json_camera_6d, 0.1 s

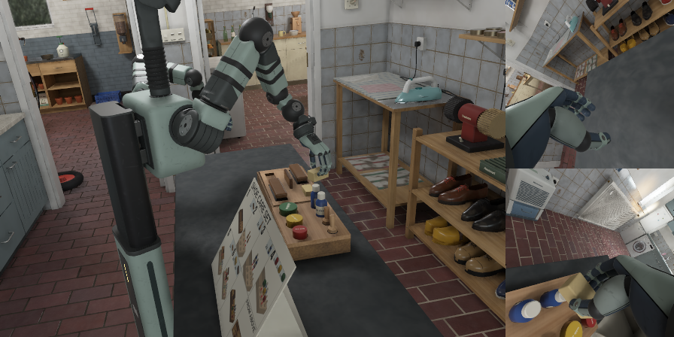R 209 4 1266, 8 92 39, 63 25 -73, 29, tips 14 15 105, 17 57 106, 3 56 104, -10 55 102. L -122 -166 1772, 8 92 39, -67 34 -66, 41, tips 13 -13 105, 17 -66 105, 3 -66 106, -10 -66 102. Base. Camera 728, -8 -92 -39
{"right": {"position": [0.209, 0.004, 1.266], "rotation": [0.772, -0.299, 0.561, 0.631, 0.255, -0.733], "gripper": 0.029, "thumb": [0.014, 0.015, 0.105], "index": [0.017, 0.057, 0.106], "middle": [0.003, 0.056, 0.104], "ring": [-0.010, 0.055, 0.102]}, "left": {"position": [-0.122, -0.166, 1.772], "rotation": [0.742, 0.206, -0.638, -0.666, 0.341, -0.663], "gripper": 0.041, "thumb": [0.013, -0.013, 0.105], "index": [0.017, -0.066, 0.105], "middle": [0.003, -0.066, 0.106], "ring": [-0.010, -0.066, 0.102]}, "base": [0.000, 0.000, 0.000]}

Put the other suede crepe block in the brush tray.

{"right": {"position": [0.198, -0.004, 1.293], "rotation": [0.668, -0.333, 0.666, 0.741, 0.209, -0.638], "gripper": 0.014, "thumb": [0.014, 0.028, 0.102], "index": [0.018, 0.049, 0.104], "middle": [0.003, 0.053, 0.103], "ring": [-0.010, 0.054, 0.102]}, "left": {"position": [-0.122, -0.166, 1.772], "rotation": [0.742, 0.207, -0.638, -0.666, 0.341, -0.663], "gripper": 0.041, "thumb": [0.013, -0.012, 0.105], "index": [0.017, -0.066, 0.105], "middle": [0.003, -0.066, 0.106], "ring": [-0.010, -0.065, 0.102]}, "base": [0.000, 0.000, 0.000]}
